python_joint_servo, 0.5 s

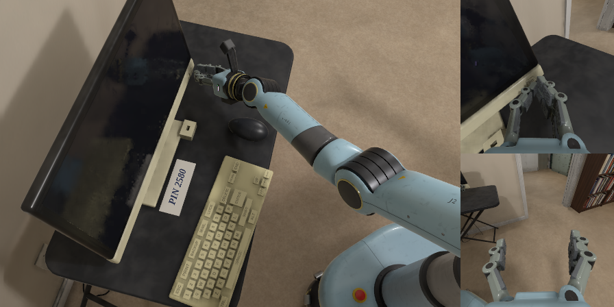R joints -28 62 105 -38 7 -90, 457 -418 159, 86 35 -38, 38 -92 2, 104. L joints 43 3 34 -36 -19 -157, 765 327 68, 83 24 -50, 10 -95 -30, 0. Torso joints 452. Camera 198 608 922, 35 -25 -90, -52 -86 3
right.servo_j([-0.486, 1.091, 1.838, -0.663, 0.122, -1.570])
right.gripper.move(0.104)
left.servo_j([0.751, 0.050, 0.590, -0.626, -0.340, -2.732])
left.gripper.move(0.000)
torso.move(0.452)

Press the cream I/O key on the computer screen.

right.servo_j([-0.483, 1.088, 1.837, -0.693, 0.124, -1.542])
left.servo_j([0.861, 0.061, 0.371, -0.832, -0.250, -2.516])
